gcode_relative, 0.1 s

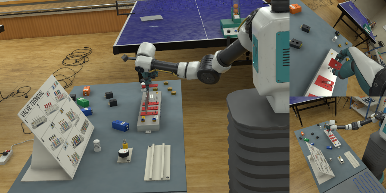R 472 -630 107, 1 -1 -100, -1 -100 1, 27, tips 16 26 124, 23 68 125, 6 68 125, -10 43 56, -22 41 51. Base. Camera 312 1275 795, 9 -93 -36, -99 -6 -9

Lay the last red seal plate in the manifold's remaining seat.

G91 G1 X0.0 Y0.0 Z-2.0 A0.0 B0.0 C1.0 S12.0
